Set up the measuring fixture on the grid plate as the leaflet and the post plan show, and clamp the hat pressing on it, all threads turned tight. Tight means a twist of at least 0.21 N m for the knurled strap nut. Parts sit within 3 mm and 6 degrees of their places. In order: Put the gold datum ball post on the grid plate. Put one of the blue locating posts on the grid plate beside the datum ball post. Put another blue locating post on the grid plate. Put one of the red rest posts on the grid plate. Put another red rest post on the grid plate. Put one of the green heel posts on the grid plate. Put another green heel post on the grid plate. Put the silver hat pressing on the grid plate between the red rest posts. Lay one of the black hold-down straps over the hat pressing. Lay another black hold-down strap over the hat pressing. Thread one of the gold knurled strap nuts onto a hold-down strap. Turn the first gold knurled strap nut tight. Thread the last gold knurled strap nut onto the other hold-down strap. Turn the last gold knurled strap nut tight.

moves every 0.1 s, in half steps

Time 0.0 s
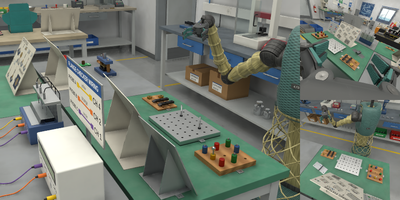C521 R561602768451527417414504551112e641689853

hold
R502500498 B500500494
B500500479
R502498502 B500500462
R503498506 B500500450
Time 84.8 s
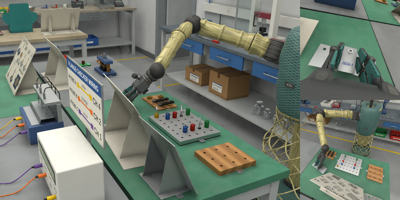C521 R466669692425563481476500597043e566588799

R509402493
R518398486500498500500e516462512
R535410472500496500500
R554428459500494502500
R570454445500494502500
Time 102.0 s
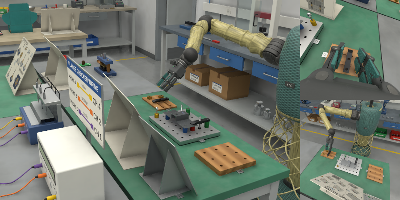C521 R517662716435568466454501589040e593595847

R493532505
hold
R500502498
hold
hold
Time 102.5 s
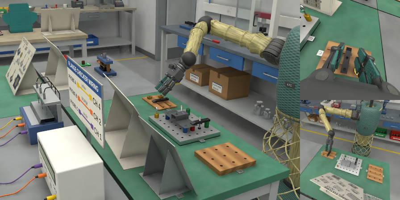C521 R516667717435568467455500589040e592596846

hold
hold
R504498498
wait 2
R500500498
R496508497
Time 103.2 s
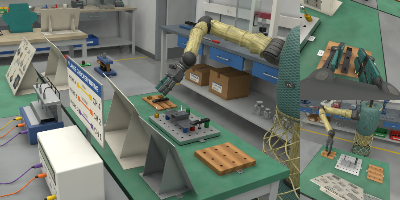C521 R516667717435568467455500589039e592596846

R493516493
R491530491
R489538491
R491534495
R496524497
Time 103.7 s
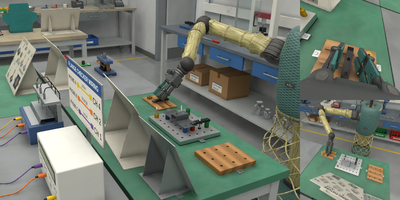C521 R514674715435568467455500589040e588596842

hold
R500502500
hold
R500498500500500500461
R502498498
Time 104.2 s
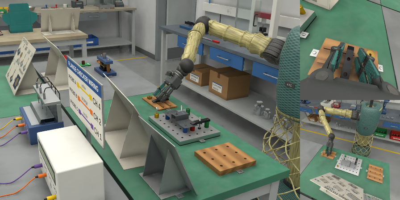C521 R513676715435568467455500589038e588596842

hold
hold
hold
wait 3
R500486500
R500470500
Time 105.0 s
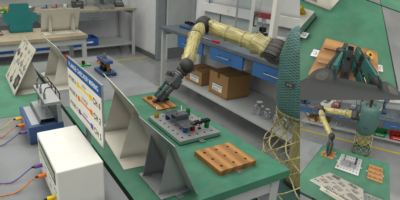C521 R513675715435568467455500589021e588596842

R502444498
R505422491e511484507
R513410474e503472496
R521412457
R532432434
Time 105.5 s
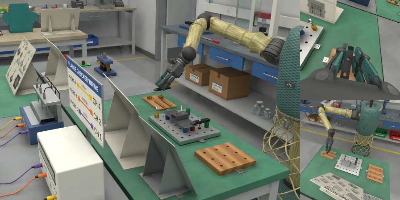C521 R516655710435568466455500589021e589589841

R540456417
R545478406
R547492404500498500500
R547498406
R547500406500498500500
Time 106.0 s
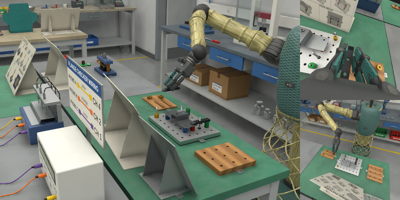C521 R527649685434568466454500589021e580573818

R547502406
R545506406500498500500
R540518417
R532528432
R520532461
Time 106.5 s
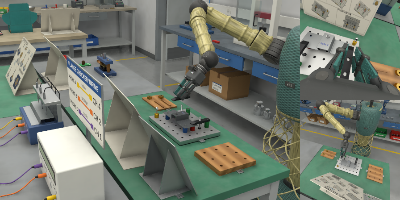C521 R538653661435568466454500589021e571566791

R508528487
R502514500
R502504502
hold
hold
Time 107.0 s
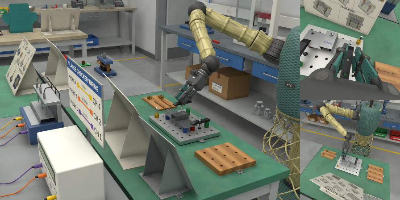C521 R539657659435568466453500588021e570568789

hold
hold
R500500502
hold
hold
R500498500
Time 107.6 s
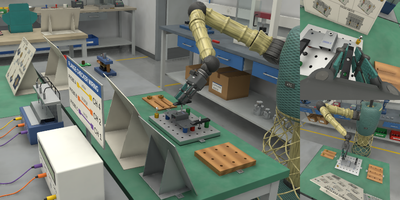C521 R539657660435568466453500588021e570568789

hold
hold
R502502498
R502506498
R502508498
R502508500
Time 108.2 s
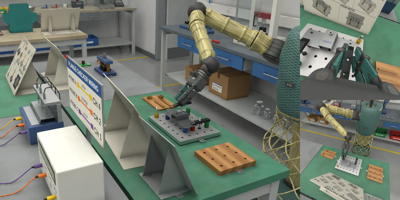C521 R539659660435568466453500588021e569568788

R502508500
R502508500
R502510500
R500510500
R500508500
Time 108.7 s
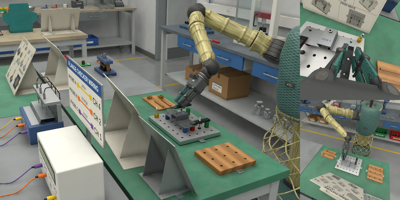C521 R539662660435568466453500588021e569570788

R502508500
R502510500
R502510498
R500508498
R500508500
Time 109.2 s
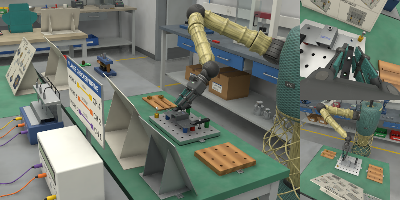C521 R539665660435568466453500588021e568571787

R502508500
R502508500
R500506500
hold
R502500500
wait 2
